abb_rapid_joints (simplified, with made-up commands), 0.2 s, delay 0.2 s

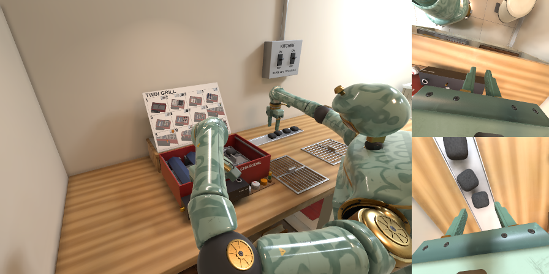R joints 105 58 -71 48 124 -129 -20, 575 -578 83, 0 0 -100, -82 57 0, 62. L joints 127 55 -87 109 158 -133 77, 479 263 180, 0 -1 -100, 48 88 -1, 21. Torso joints 191. Base. Camera 210 653 606, 53 -73 -43, -82 -57 -4
T_ROB_R: MoveAbsJ [104.7,58.2,-71.2,48.1,123.8,-129.1,-20.4], v10, fine, tool0;
T_ROB_R: g_MoveTo 61.7;
T_ROB_L: MoveAbsJ [127.4,54.9,-87.2,108.7,158.1,-132.5,76.9], v10, fine, tool0;
T_ROB_L: g_MoveTo 21.1;
Set_torso [190.5];
Set_base [0.0,0.0,0.0];

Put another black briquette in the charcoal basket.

T_ROB_R: MoveAbsJ [99.3,59.1,-70.0,49.7,120.4,-122.3,-24.3], v150, fine, tool0;
